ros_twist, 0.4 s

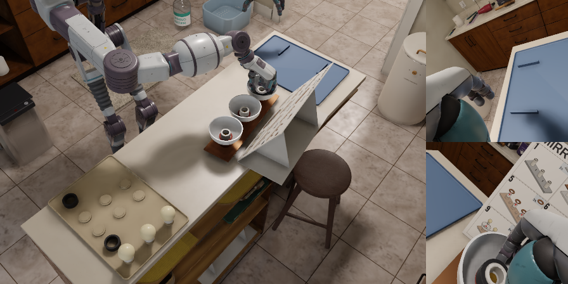R 689 352 89, -2 1 -100, 87 50 -1, 28, tips 19 25 153, 22 91 155, 9 56 78. L 383 612 195, 0 0 -100, -71 -71 0, 119, tips 22 22 148, 30 -138 149, 6 -138 150. Camera 1558 -551 1267, -50 38 -78, 60 80 0

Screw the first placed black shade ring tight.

right_twist: {linear: {x: 0.004, y: -0.002, z: -0.001}, angular: {x: -0.01, y: 0.00, z: -2.02}}
right_gripper: {position: 0.014}
right_thumb: {thumb_x: 0.000, thumb_y: -0.008, thumb_z: 0.002}
right_index: {index_x: 0.000, index_y: 0.009, index_z: 0.002}
right_middle: {middle_x: 0.000, middle_y: 0.000, middle_z: 0.000}
left_twist: {linear: {x: 0.000, y: 0.000, z: 0.000}, angular: {x: 0.00, y: 0.00, z: 0.00}}
left_gripper: {position: 0.119}
left_thumb: {thumb_x: 0.000, thumb_y: 0.000, thumb_z: 0.000}
left_index: {index_x: 0.000, index_y: 0.000, index_z: 0.000}
left_middle: {middle_x: 0.000, middle_y: 0.000, middle_z: 0.000}
